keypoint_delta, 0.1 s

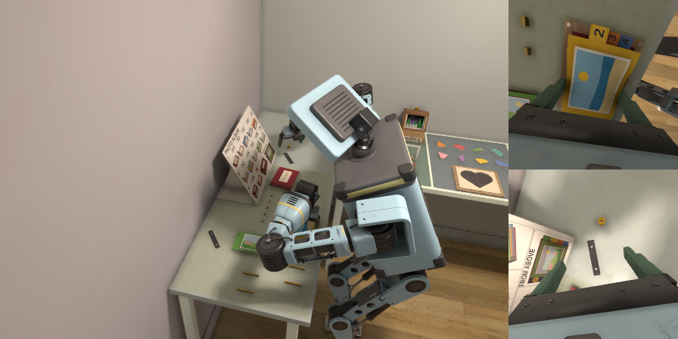R 182 1128 1675, -12 93 34, 94 0 33, 107. L 196 1183 1130, 0 100 1, 97 0 -26, 97. Base. Camera 1222, 0 61 79, 100 0 0

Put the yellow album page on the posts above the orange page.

R500500500 L500503500496500501505500499
